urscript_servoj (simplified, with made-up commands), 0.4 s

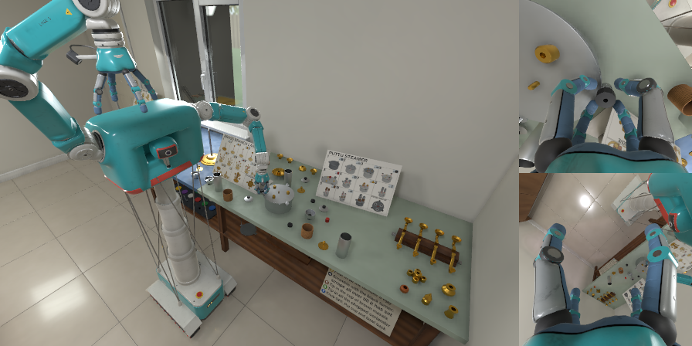R joints 150 55 -107 68 143 -115 -46, 365 -209 786, 0 0 -100, 0 100 0, 126, tips 0 -73 123, 72 0 123, 0 72 123, -72 0 123. L joints 23 73 -58 108 -118 62 -51, 325 411 109, 1 -1 -100, -7 -100 1, 37, tips 0 26 123, 25 0 123, 0 -25 123, -25 0 123. Torso joints 600. Base. Camera 1002 -485 970, -51 66 -55, 79 61 0
right: servoj([2.6114, 0.9684, -1.8597, 1.1909, 2.4987, -2.0118, -0.8086])
right: rq_move(0)
right: set_thumb([0.000, -0.073, 0.123])
right: set_index([0.072, 0.000, 0.123])
right: set_middle([0.000, 0.072, 0.123])
right: set_ring([-0.072, 0.000, 0.123])
left: servoj([0.4062, 1.2688, -1.0120, 1.8909, -2.0529, 1.0878, -0.8889])
left: rq_move(180)
left: set_thumb([0.000, 0.026, 0.123])
left: set_index([0.025, 0.000, 0.123])
left: set_middle([0.000, -0.025, 0.123])
left: set_ring([-0.025, 0.000, 0.123])
set_torso([0.600])
set_base([0.000, 0.000, 0.0000])

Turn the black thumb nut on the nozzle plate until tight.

left: servoj([0.3068, 1.2208, -0.8684, 1.8882, -2.0899, 1.1626, -0.0489])
left: rq_move(179)
left: set_thumb([0.000, 0.025, 0.123])
left: set_middle([0.000, -0.024, 0.123])
set_base([0.000, 0.000, 0.0002])
